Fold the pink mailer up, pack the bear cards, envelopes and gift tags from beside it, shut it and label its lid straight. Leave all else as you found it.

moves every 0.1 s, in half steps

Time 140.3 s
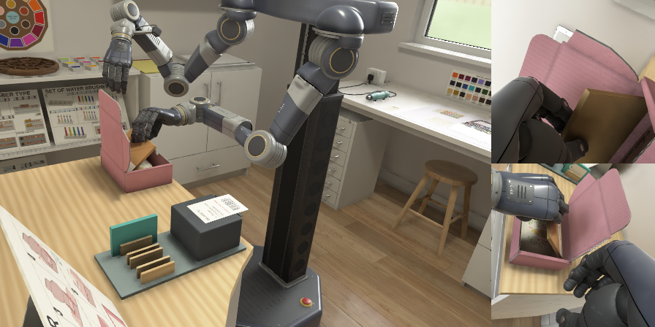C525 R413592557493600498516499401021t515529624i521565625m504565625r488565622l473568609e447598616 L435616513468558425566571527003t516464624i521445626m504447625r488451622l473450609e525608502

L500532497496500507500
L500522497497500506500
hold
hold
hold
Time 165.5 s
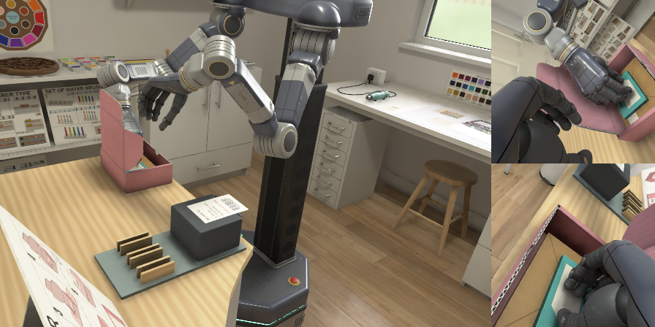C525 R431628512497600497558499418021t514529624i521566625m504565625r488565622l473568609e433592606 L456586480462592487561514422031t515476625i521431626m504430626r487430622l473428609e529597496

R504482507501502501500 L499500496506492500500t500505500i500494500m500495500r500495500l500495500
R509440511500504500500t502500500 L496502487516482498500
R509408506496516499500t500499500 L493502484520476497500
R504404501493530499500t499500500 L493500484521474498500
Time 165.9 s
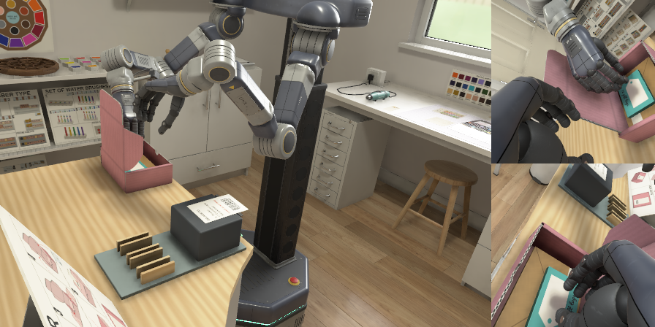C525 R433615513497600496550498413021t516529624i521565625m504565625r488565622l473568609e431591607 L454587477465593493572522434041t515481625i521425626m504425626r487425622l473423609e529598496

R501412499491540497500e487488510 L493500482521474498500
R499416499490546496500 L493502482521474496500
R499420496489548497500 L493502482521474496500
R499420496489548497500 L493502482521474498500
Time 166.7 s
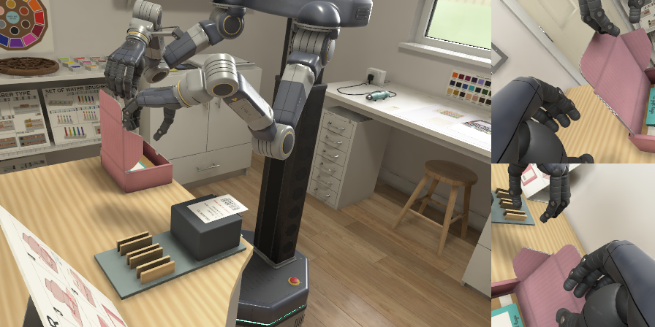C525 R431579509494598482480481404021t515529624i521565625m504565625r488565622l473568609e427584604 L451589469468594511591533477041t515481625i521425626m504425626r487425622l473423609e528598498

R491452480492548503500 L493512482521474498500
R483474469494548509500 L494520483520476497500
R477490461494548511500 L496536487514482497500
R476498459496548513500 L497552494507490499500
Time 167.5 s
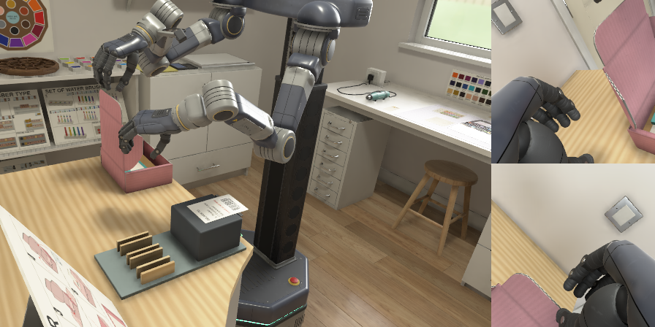C525 R424573499476595482441471425021t515529624i521565625m504565625r488565622l473568609e429575590 L450599466468593519594533498041t515481625i521425626m504425626r487425622l473423609e530603502

L500498503
hold
hold
R499500504
hold
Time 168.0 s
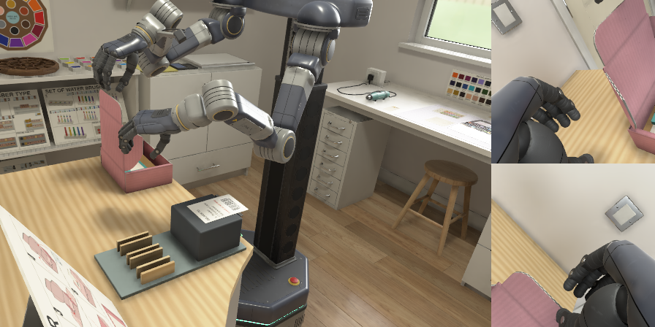C525 R424574499476596482441472425021t515529624i521565625m504565625r488565622l473568609e429575590 L450599466468593519594533498041t515481625i521425626m504425626r487425622l473423609e530603502

R501500504
hold
hold
R496520499499500501500
R490542496497502503500
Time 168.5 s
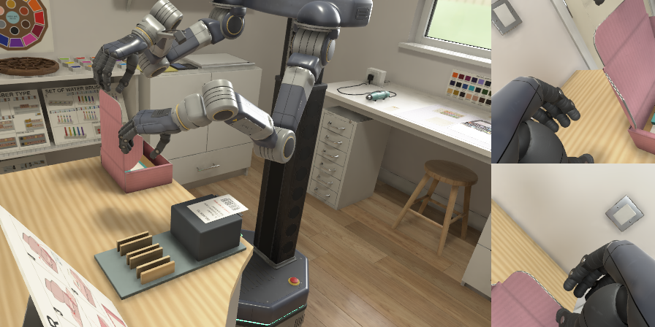C525 R424576499476595482441471425021t515529624i521565625m504565625r488565622l473568609e429577591 L450599466468593519594533498041t515481625i521425626m504425626r487425622l473423609e530603502

R493542499e503520514
R499528501
R501514501
hold
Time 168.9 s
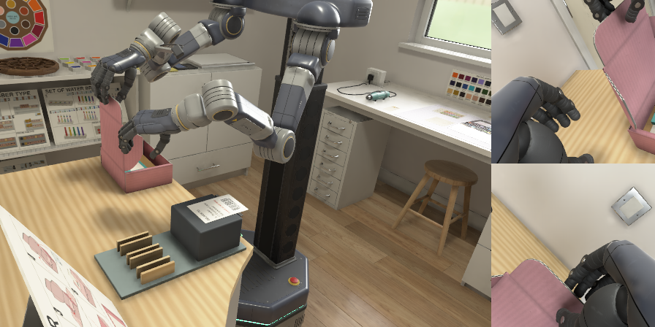C525 R423583498475595482440470426021t515529624i521565625m504565625r488565622l473568609e430580593 L449599466468593519594533498041t515481625i521425626m504425626r487425622l473423609e530603502

hold
Rt500504500i500496500m500496500r500495500l500497500
Ri500495500m500495500l500496500
Rt500504500i500495500m500495500r500494500l500496500
Rt500504500i500495500m500495500r500494500l500496500
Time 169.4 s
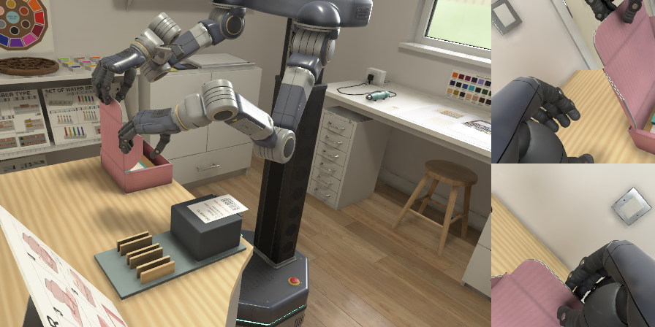C525 R423583498475595482440470426012t515533624i521560625m504560625r488560622l473564609e430580593 L449599466468593519594533498041t515481625i521425626m504425626r487425622l473423609e530603502

Rt500504500i500495500m500495500r500494500l500496500
Rt500504500i500494500m500495500r500494500l500496500
Rt500504500i500494500m500495500r500495500l500496500
Rt500504500i500495500m500495500l500496500
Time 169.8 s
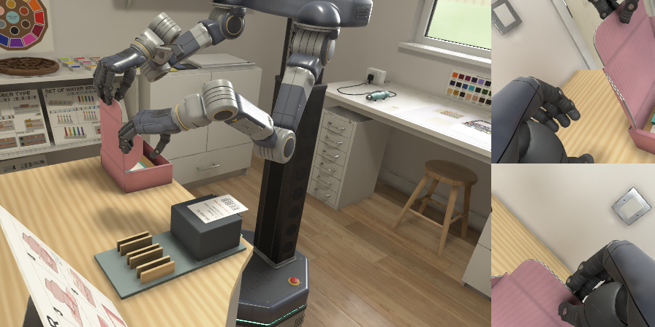C525 R423583498475595482440470426002t515537625i521555626m504554626r488552622l473559609e430580593 L449599466468593519594533498041t515481625i521425626m504425626r487425622l473423609e530603502

Rt500506498i500495498m500499499r500497499l500492500
Rt502519492i499489494m500497497
Rt503530485i498483491m500495496
Rt503530484i498482491m501494496
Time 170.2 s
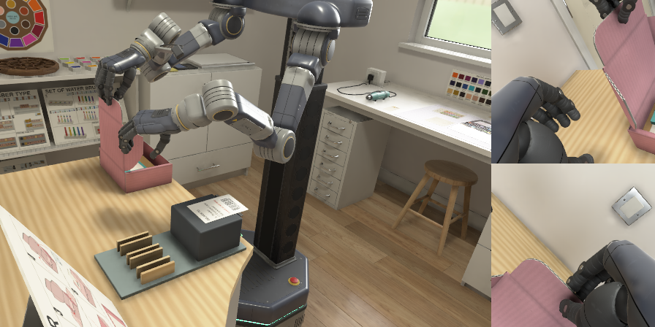C525 R423583498475595482440470426000t515541623i519554625m504552624r488550621l473551609e430580593 L449599466468593519594533498041t515481625i521425626m504425626r487425622l473423609e530603502

Rt504528486i501480491m501492496r501496498l500498500
hold
Rt502527486
hold
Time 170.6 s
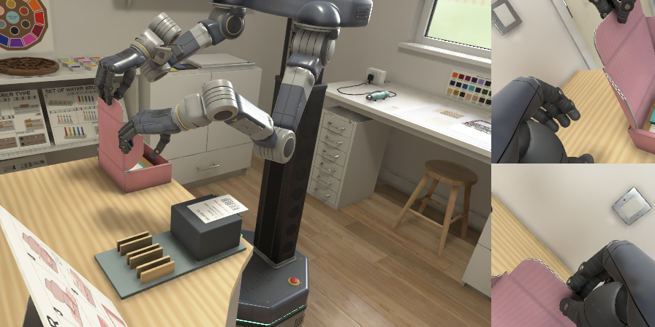C525 R423583498475595482440470426000t516541623i520554625m504552624r488550621l473550609e430580593 L449599466468593519594533498041t515481625i521425626m504425626r487425622l473423609e530603502

hold
hold
hold
R500496503
hold
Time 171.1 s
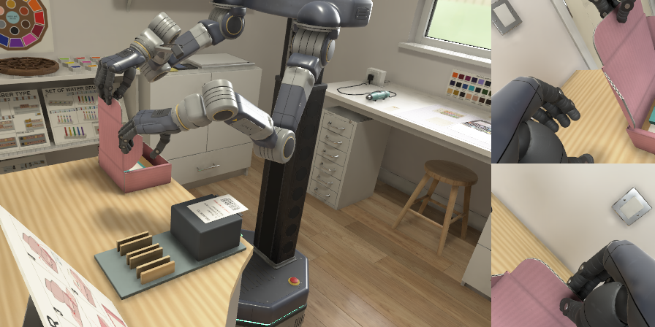C525 R422582498475595482440470425000t516541623i520554625m504552624r488549621l473550609e430580593 L449599466468593519594533498041t515481625i521425626m504425626r487425622l473423609e530603502

hold
hold
R516504515483500523500t502527487
R533510527468500544500
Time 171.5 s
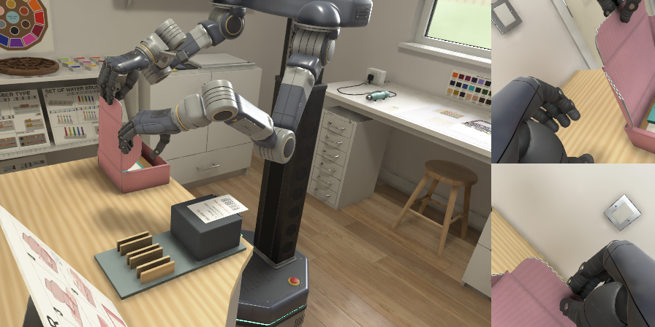C525 R424583500464590474445457429000t516541623i520554626m504552624r488549621l473550609e430583596 L449599465468593519594533498041t515481625i521425626m504425626r487425622l473423609e530603502

R538514529465500547500e520564559
R531516525468500544500e523554556
R521518515471500538500e523546548
R513518510476500533500
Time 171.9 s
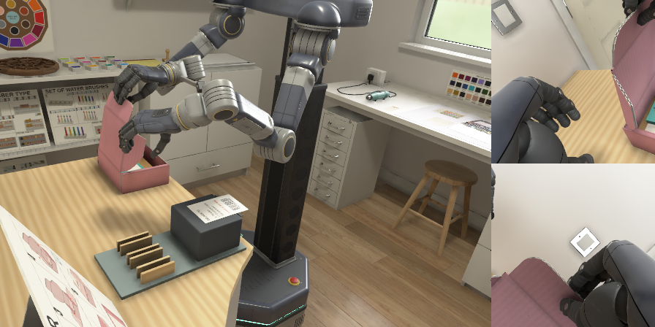C525 R429585504439566455463427443000t516541623i520554626m504552624r488550621l473550609e435595608 L450599466468593519594533498041t515481625i521425626m504425626r487425622l473423609e530603502

R509522506480500528500
R507526504480500526500t501526487r500496498l501499500
R504532504482500524500
R501536501483500523500
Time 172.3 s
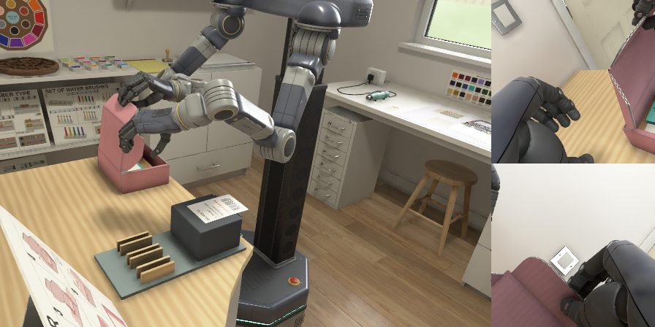C525 R430587505428545446479413455000t516542623i520555626m504552624r487549621l473549609e439601614 L450599466468593519594534498041t515481625i521425626m504425626r487425622l473423609e530603502

R497538497485500521500
R496538496487500518500e500500503
R494538494490500516500
R496532496490500513500
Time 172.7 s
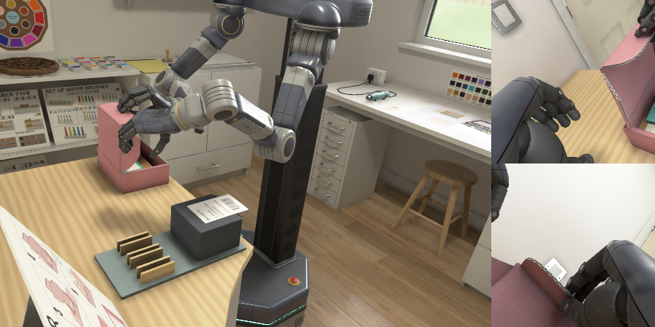C525 R430593504423527442493407465000t516541623i519555626m504552624r488548620l473549609e440602616 L449599466468593519594533498041t515481625i521425626m504425626r487425622l473423609e530603502

R497524497
R499514499501500501500
hold
R499510499
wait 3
Rt500527486i500479490r500499500
hold
hold
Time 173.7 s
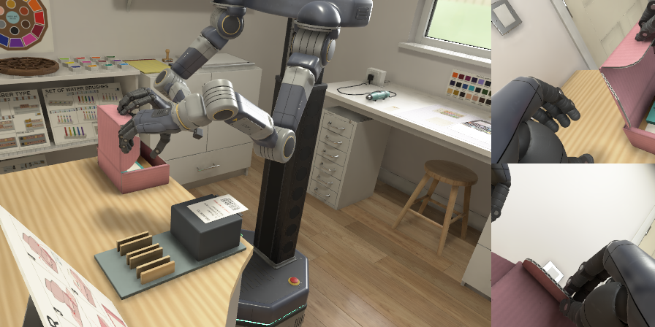C525 R430593504422524442496406467000t516540623i520554626m504552624r488547620l473549609e440602616 L450599466468593519594533498041t515481625i521425626m504425626r487425622l473423609e530603502

hold
R499508499506500494500
R500490500515502482500
R500470500525502469500
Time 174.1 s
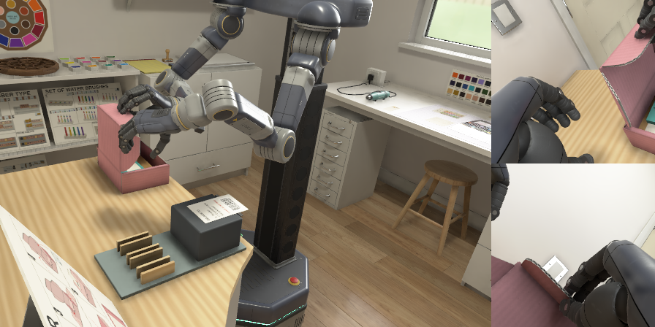C525 R430592504424535444487409461000t516540623i520554625m504551624r488547620l473549609e441602616 L449599466468593519594533498041t515481625i521425626m504425626r487425622l473423609e530603502

R494462497528500463500m500494497
R491462494527498464500e483480472
R497476497515498479500
R501490501506500494500
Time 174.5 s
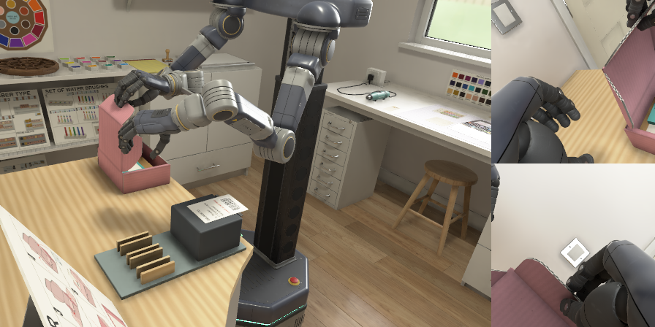C525 R429587503435557451470420447000t516541623i520554625m503551624r487548621l473549609e439600612 L449599465468593519594533498041t515481625i521425626m504425626r487425622l473423609e530603502

hold
Rt499526487r501497499
Rt499523489i499481492m501495498
R500496503501500496500t499511496i500491497m501498499r500499499
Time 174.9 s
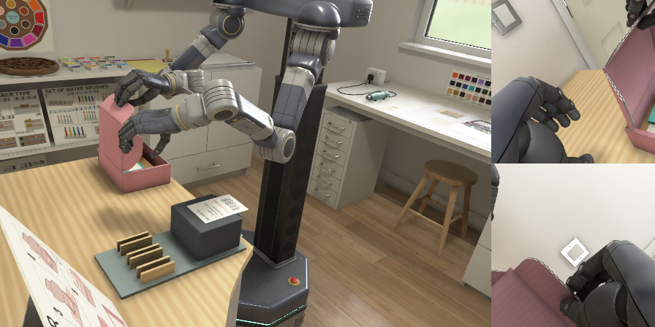C525 R429586503434558451469421447000t516541623i521554626m504551624r488548621l473549609e439600611 L450599466468593519594533498041t515481625i521425626m504425626r487425622l473423609e530603502

R500492503506500491500t500499500i499500500m500500499r500501500
R507482507508500489500t500499500i499502500m499502500r500502500l500502500
R516472513510500487500t500498500i499503500m499503500r500503500l500504500
R499472538505496477500t500497499i500504499m500504500r500504500l500505500
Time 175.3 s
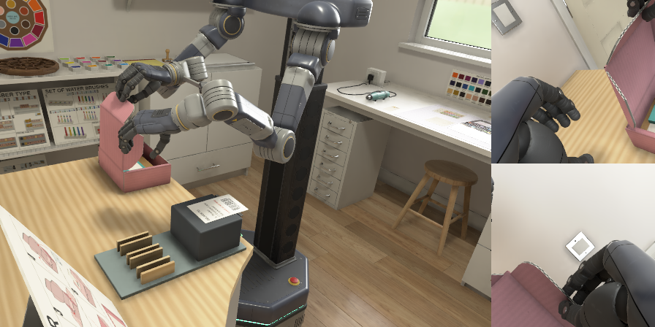C525 R431582505441567455462428442003t516538624i520557626m503554624r488551621l474552609e438598608 L449599466468593519594533498041t515481625i521425626m504425626r487425622l473423609e530603502

R472478571501490465500t499491500i500510499m500510500r500512500l499514501e489506565
R451484587500484460500t499483501i500515500m500516501r500523501l499522500e487504596
R441488585503478460500t499484501i501515500m501514501l499516501e481492605
R440498573510470467500m501511501r500512500l501510500e474474601
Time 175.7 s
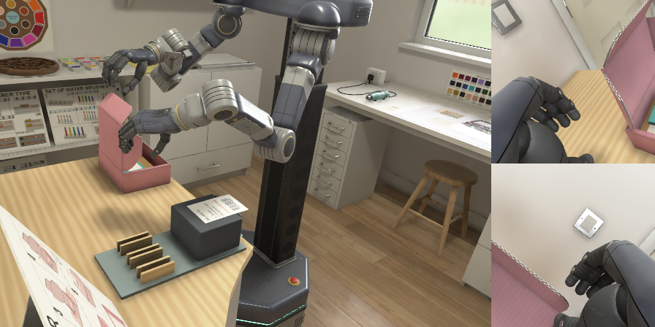C525 R420580523469581450452442435035t515521624i521573625m504570625r488573622l472572610e435598627 L449599466468593519594533498041t515481625i521425626m504425626r487425622l473423609e530603502

R442506556515466476500l500506499e471460589
R440510547517464480500r500502500e476460567
R437510547517462480500m500502500e485470541
R438518543517462480500m500501500l500501500e486478520
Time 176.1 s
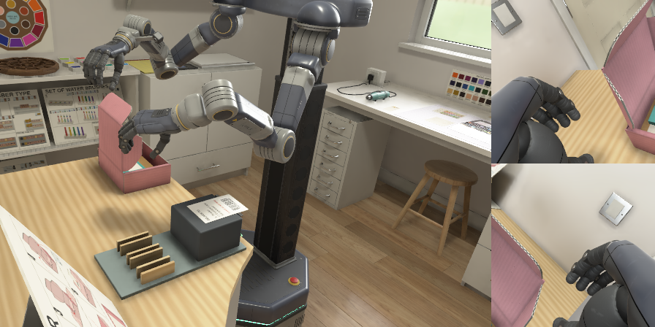C525 R407583534495590457465458416041t515519624i521575625m504575625r488576622l472577609e430591642 L449599466468593519594533498041t515481625i521425626m504425626r487425622l473423609e530603502

R441534534515464482500
R448554522511474486500
R465574502506486494500
R482570490
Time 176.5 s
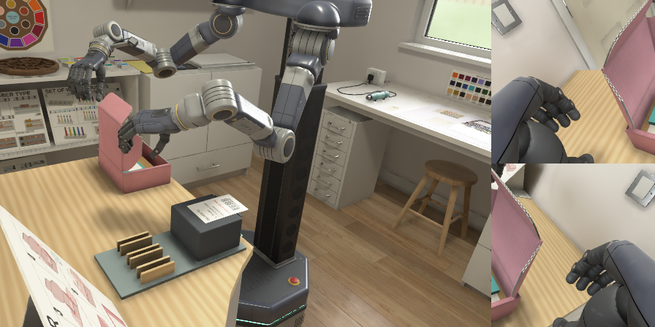C525 R397597537510593464476467409041t515519624i521575625m504575625r488576622l472577609e429589642 L449599466468593519594533498041t515481625i521425626m504425626r487425622l473423609e530603502

R496536493
hold
hold
hold
hold
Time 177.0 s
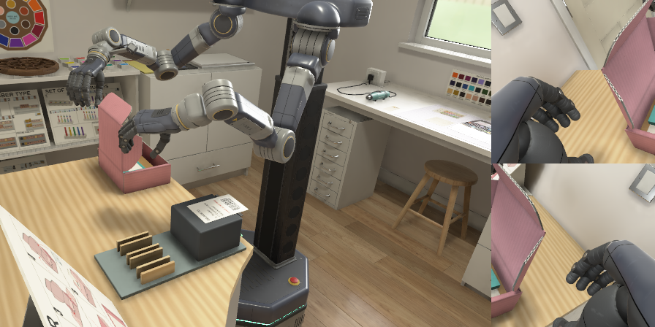C525 R396599536509593464476467409041t515519624i521575625m504575625r488576622l472577609e430591641 L449599466468593519594533498041t515481625i521425626m504425626r487425622l473423609e530603502

hold
R501498499
hold
hold
hold
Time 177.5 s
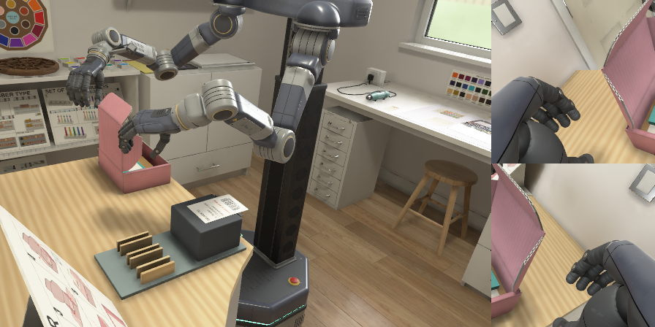C525 R396599536509593464476467409041t515519624i521575625m504575625r488576622l472577609e430591641 L449599466468593519594533498041t515481625i521425626m504425626r487425622l473423609e530603502

R514492474 L483492523500498500500
R529486447500498500500 L462486544
R536490440e481486465 L457490553
R538496447e487490470 L462496553
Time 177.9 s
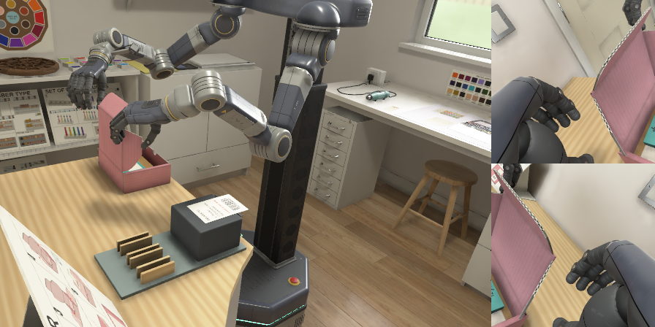C525 R402598525510593464477467408041t515519624i521575625m504575625r488576622l472577609e427589636 L441597475468593519594533498041t515481625i521425626m504425626r487425622l473423609e527604505

R534496460e494496475 L471498544
R528498472e497498480 L479498533
R524500479 L486500526
R523500483 L489500526
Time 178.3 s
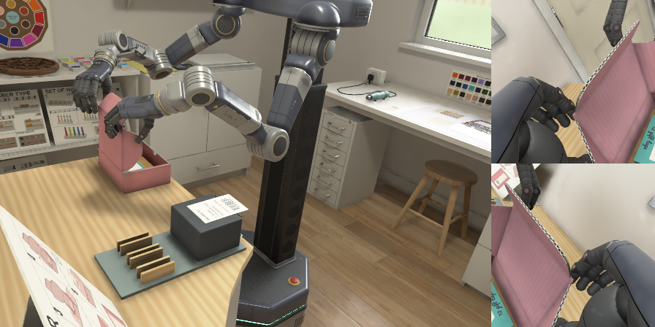C525 R408597519509593464477467409042t515518624i521575625m504575625r488576622l472577609e426588631 L437597482468593519594533499042t515482625i521425626m504425626r487425622l473423609e526605507

R523502486 L492502526
R525506489 L493506527
R525508489 L495508528
R527508490 L497510528
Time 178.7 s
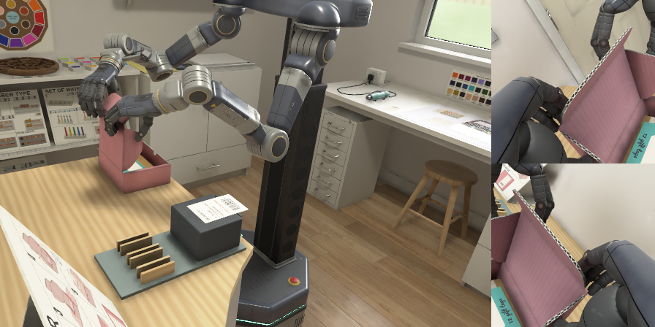C525 R413599516509593464477467409042t514518624i521575625m504575625r488576622l472577609e427590629 L435599487468593519594533498043t514483625i521425626m504425626r487425622l473423609e526606510

R525514500t502501500 L507514524t501498499
R526520508 L516520521
R521522513 L517522517
R516522513 L514524514t502499500
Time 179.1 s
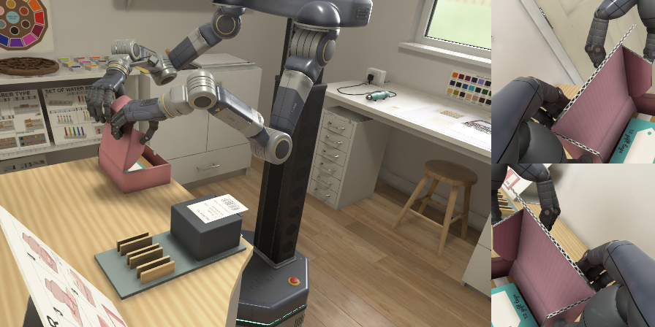C525 R417603518509593464477467409042t514518624i521576625m504575625r488576622l472577609e430593631 L438603491468593519594533499042t514482624i521424626m504425626r487425622l473423609e529609514

R513524510t502501500 L514524511i501501499
R513526507 L513524510
R511524508t502502500 L511526508
R510524507e511510511 L510526507t502498501i500502500
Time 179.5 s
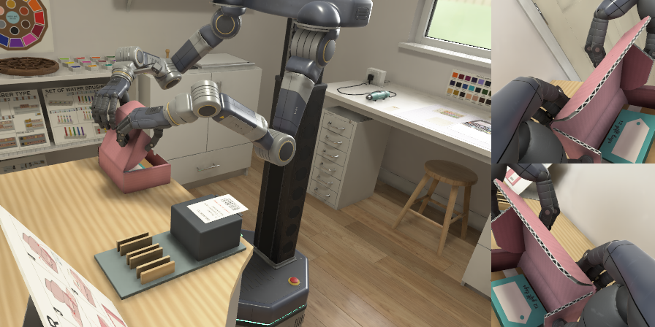C525 R420608519509593464477467409043t515518624i521576625m504575625r488576622l472577609e434597633 L440608493467593519594533498043t515482624i521424625m504425626r487425622l473423609e533612518

R509524506 L507526507
R509524506i500499500 L507524507
R506524506 L507524504i500503500
R504522507t500503500 L508522500
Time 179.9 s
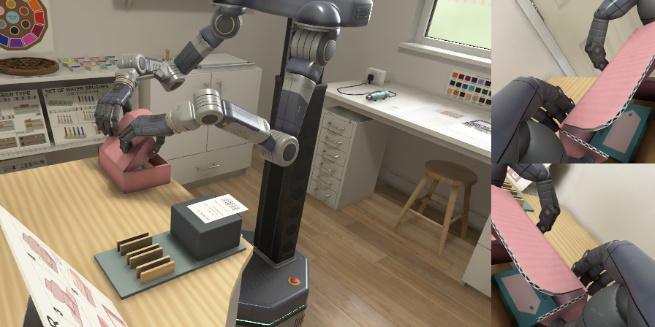C525 R421614521510593464477467409043t516518624i521576625m504575625r488576622l472577609e437600635 L442613494467593519594534498043t516483625i521424625m504425626r487425622l473423609e535614521

R501518507 L510520499500498500500
R501516510i500498500 L510518499t500497500
R502510513 L513512496t500496499
R500504514t500503500 L514506494i499504500
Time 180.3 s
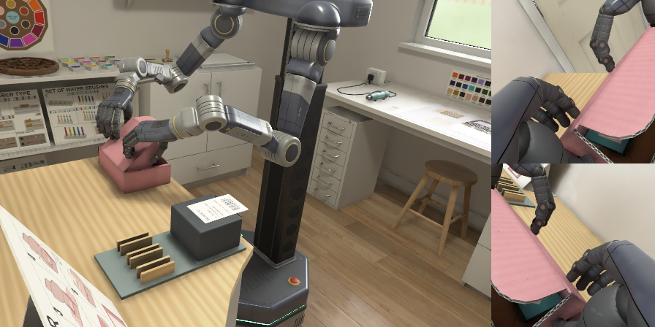C525 R421617523509593464477466409043t515518625i521577625m504575625r488576622l472577609e439602637 L444616493467592519594534499043t515482625i522422626m504425626r487425622l473423609e537615523

Ri499496500 L510502496i499505500
Ri499495500 Li499506499
Li499507499
Ri500494500 L503500500
L506494500t501503500i500502500m500496500r500495500l500496500
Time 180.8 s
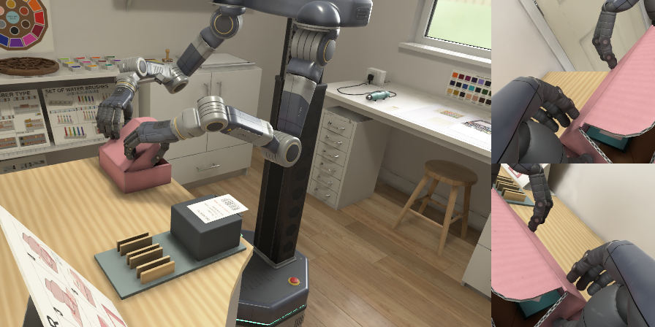C525 R421617523510593464477467409042t515519625i521577626m504575625r488576622l472577609e440602638 L444617493467593519594534499041t515481624i521423625m504425626r487425622l473423609e538615523

Ri500494499 L514464500499496493500t501512500i500494500m500488500r500488500l500490501
L521434501496492484500t500513500i500491500
L516432515493486473500t499508500i500491500
Ri499494499 L504444532491480463500l500498499
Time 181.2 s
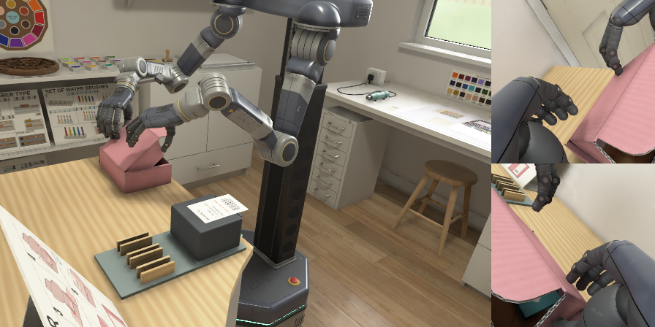C525 R421616523509593464477467409042t515519625i521576626m504575625r488576622l472577609e440602638 L448606494477596514597522504063t515493624i521416626m504414626r487413622l472413610e533612518

Rt501502499 L496456544491476458500
L488468550493476456500
L475486557497476458500l500499500
Rt502502500 L465504564501474459500l500500501
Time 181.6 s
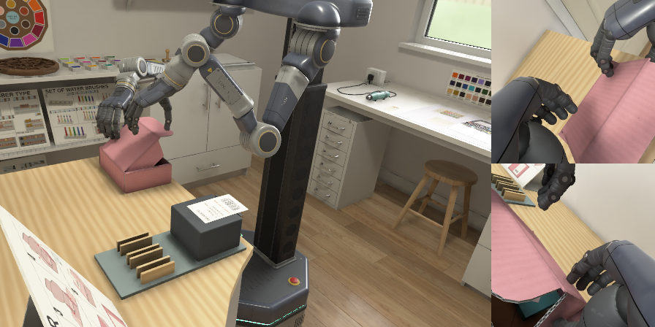C525 R421617523509593464477467409041t515519624i520575625m504575625r488576622l472577609e440602638 L446600504508599508597490522064t515493624i521414626m504413626r487413622l472411609e518603512

Ri500495499 L461518565501474462500l500500501
L464524560501478467500
Rt501502500 L480514537501488482500
L497504511500496494500l500498499
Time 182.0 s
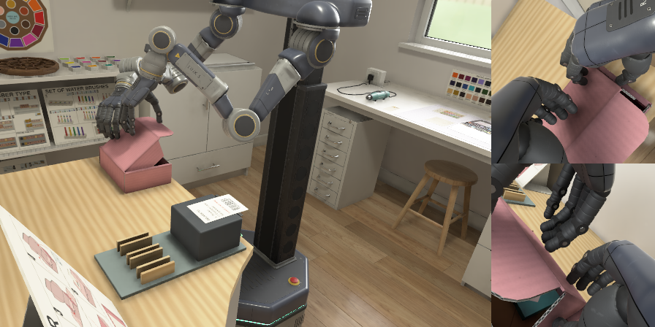C525 R420617524510593464477467409041t516519624i521575625m504575625r488576622l472577609e440602638 L440603516530595512587468537064t515493624i521414626m504413626r487413622l473413610e506596515

Ri500496500
Ll500498499
Ri501496500
Rt500502500
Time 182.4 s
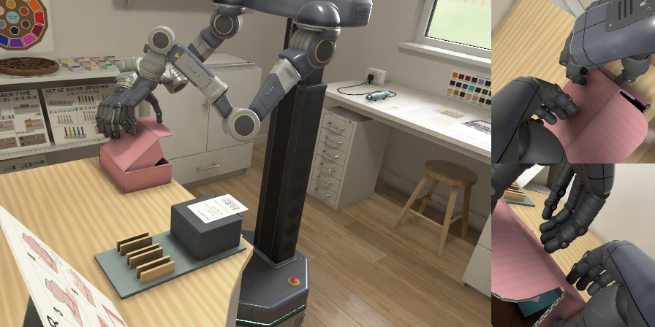C525 R421616524509593464477467409041t516519624i521575626m504575625r488576622l472577609e440602638 L440604516530595512587468537064t515493624i521414626m504413626r487413622l474414610e506596515

R489492497501494501500t500493500i501505500m500508500r500508500l500508500 L501500501500502503500l499497499
R466476486506486503500t500482500i500515500m500516500r500514500l500515499 L504502501497502509500l499497499
R459476471511476506500t500484500i500517500r500514500 L504504501496500513500
R476490454518466510500t500491500i499510500 L504508501496500513500l499497499
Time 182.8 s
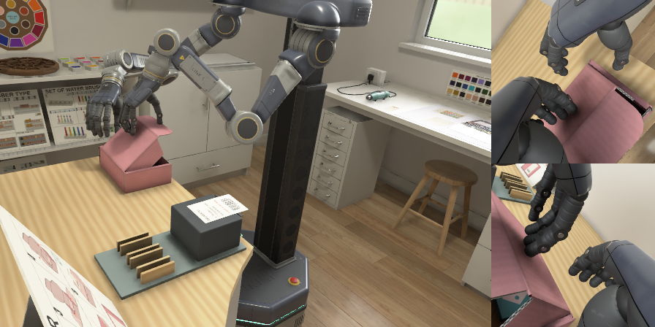C525 R414613519511595472491472404072t515503624i522590626m504590625r487590622l472592608e431594633 L440604516523597510589475537064t515493624i521414626m504413626r487413622l473415610e508599515

R491504446521458513500m500502500 L504508501494500511500i501500500
R497508443521454513500 L507506501494500511500l499497499
R497508443521454513500t500501500 L506508503494500514500
R498510445521456513500 L504508501494500514500i500499500l500497499
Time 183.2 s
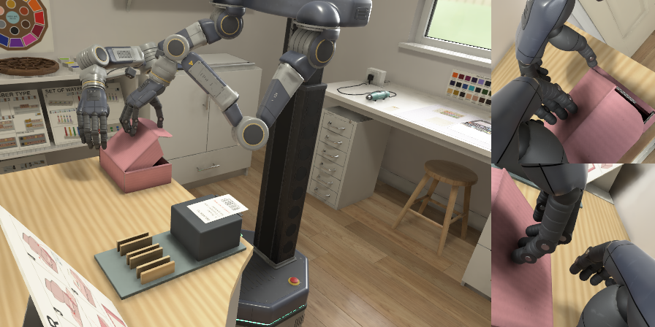C525 R412616507509599492527490404073t515503625i521591626m504591625r487592622l472593608e422579611 L440606517514599505591485538064t515493624i521414626m504413626r487413622l473416611e513603517

R505522446518458510500 L504508501496500513500l500497499
R518540448513462507500 L504508501494500511500
R528554457506468506500 L503508500493500513500
R535564470501476504500 L503508500494500514500l499497499
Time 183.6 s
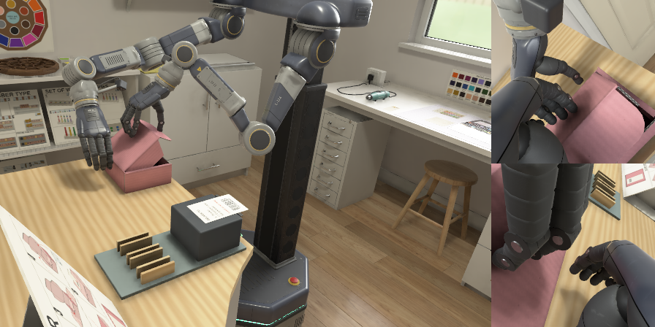C525 R417626497505600503553500415073t515503624i521591626m504591625r487592622l472593608e428570588 L440608516504600501592496538065t515493624i521413626m504413626r487413622l474416610e518607519

R530552484500484503500 L501510501494500514500
R514524497 L499516499493500516500l499497499
R503504503 L494518494494500514500l499497499
L491518492494500511500l499497499
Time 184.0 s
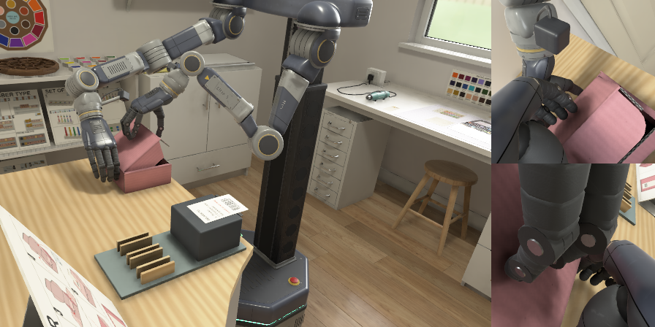C525 R420631495504600503557500418073t515503624i521591626m504591625r487592622l472593608e432571582 L438611515494600497592507538067t515495624i521413626m504413626r487413622l474417611e525611522

L489520492496500507500t500497501
L489520492
L490520490500500503500t500495501
Ri501500499 L490518490t499493500e508502494
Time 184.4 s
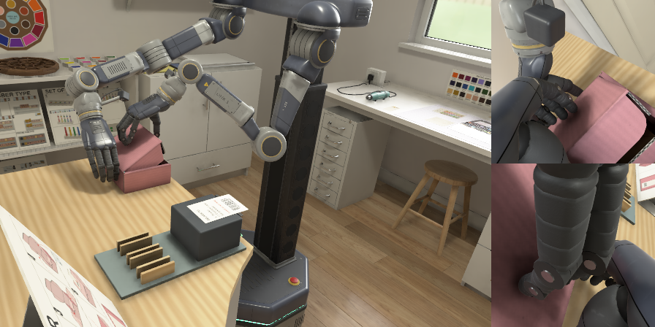C525 R419631495504600503557500418073t515503624i520591626m504591625r487592622l472593608e432571583 L436615513491600496592510538069t516497625i521413626m504413626r487413622l474417611e528612523

L494516494499500504500t499492500
L501514499494500509500t499492500
Ri501500500 L507514504493500513500t499493500
L513514510493500518500t499495500i500502500m500501500r500506500l499499498
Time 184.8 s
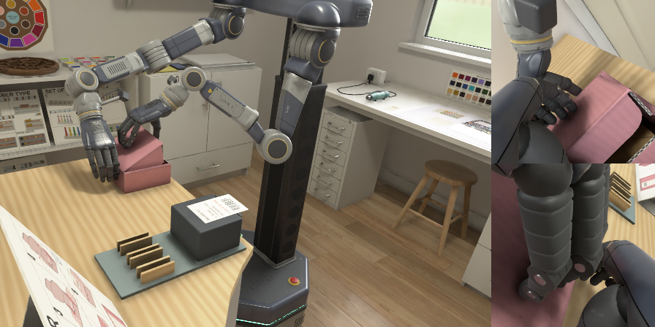C525 R419631495504600503557500418073t515503624i521591625m504591625r487592622l472593608e432571583 L436617513484598493591518538066t515493624i521412625m504413626r487413622l474417611e532614525

L513512510494500514500t500492500i500506500m500503499
L509510506497500506500i500507500
L509510508500500497500t500495500i500506500
Ri500500501 L514506511504500490500i500504500m500502500
